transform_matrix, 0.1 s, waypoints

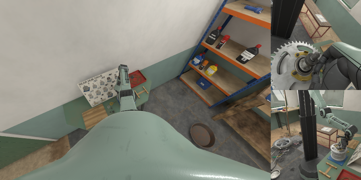R 608 107 143, 7 -5 -100, -85 52 -9, 0, tips 22 41 129, 25 69 131, 8 52 87, -13 48 78. Base. Head -3 58. Camera 98 -3 992, 53 -3 -85, -5 -100 0
matrix: -0.518 -0.852 0.074 0.608 -0.855 0.515 -0.049 0.107 0.004 -0.089 -0.996 0.143; gripper: 0.000; thumb: 0.022 0.041 0.129; index: 0.025 0.069 0.131; middle: 0.008 0.052 0.087; ring: -0.013 0.048 0.078
base: 0.000 0.000 0.000
head: -0.055 1.013

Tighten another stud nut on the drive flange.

matrix: -0.870 -0.490 0.049 0.610 -0.492 0.867 -0.076 0.104 -0.005 -0.090 -0.996 0.143; thumb: 0.024 0.051 0.124; index: 0.026 0.061 0.127; middle: 0.008 0.052 0.082; ring: -0.013 0.048 0.073
base: 0.000 0.000 0.001
head: -0.050 1.011
